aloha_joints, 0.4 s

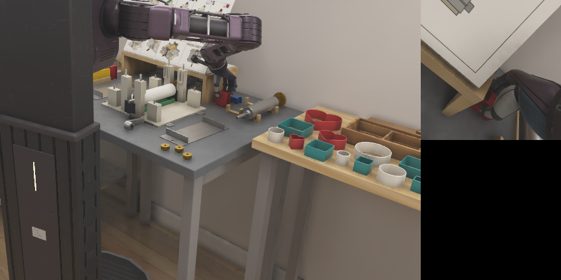R joints 85 54 -112 102 40 -56 86, 541 -250 863, 0 0 -100, 96 -27 0, 24, tips 14 20 104, 18 57 105, 3 57 105, -11 55 103, -23 55 92. Torso joints 672. Base. Camera -1036 -795 1415, 86 31 -40, 37 -92 8
[1.479, 0.943, -1.947, 1.774, 0.690, -0.984, 1.509, 0.30, 0.014, 0.020, 0.104, 0.018, 0.057, 0.105, 0.003, 0.057, 0.105, -0.011, 0.055, 0.103, -0.023, 0.055, 0.092, 0.672, 0.000, 0.000, 0.000]

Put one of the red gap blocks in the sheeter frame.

[1.492, 0.950, -1.943, 1.786, 0.704, -0.994, 1.498, 0.11, 0.014, 0.038, 0.099, 0.017, 0.046, 0.102, 0.003, 0.051, 0.103, -0.010, 0.051, 0.102, -0.023, 0.053, 0.092, 0.672, 0.000, 0.000, 0.000]
